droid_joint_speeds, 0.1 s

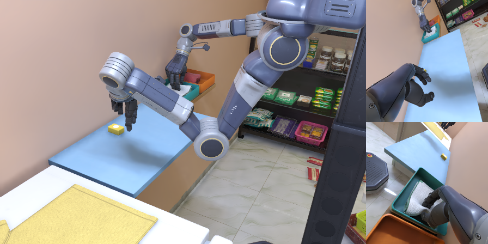R joints 33 73 -89 32 113 -77 -96, 593 -268 33, 0 -8 -100, 3 100 -8, 11, tips 14 32 124, 23 57 125, 7 58 125, -10 43 56, -22 42 51. L joints 22 32 7 92 40 -115 -68, 468 269 124, 2 -3 -100, -50 87 -4, 27, tips 15 -26 124, 24 -68 125, 6 -68 125, -10 -41 66, -22 -40 59. Torso joints 641. Base. Camera -86 1030 615, 40 -80 -46, -88 -47 5

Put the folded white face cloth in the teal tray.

[0.00, 0.01, 0.00, 0.04, -0.01, 0.00, 0.04, 0.95, -0.009, -0.101, 0.022, 0.000, 0.079, 0.010, 0.010, 0.069, 0.010, 0.000, -0.010, 0.030, 0.000, 0.000, 0.000, 0.00, 0.00, 0.00, 0.00, 0.00, 0.00, 0.00, 0.72, 0.000, 0.000, 0.000, 0.000, 0.000, 0.000, 0.000, 0.000, 0.000, 0.000, 0.000, 0.000, 0.000, 0.000, 0.000, 0.000, 0.000, 0.000, 0.00]
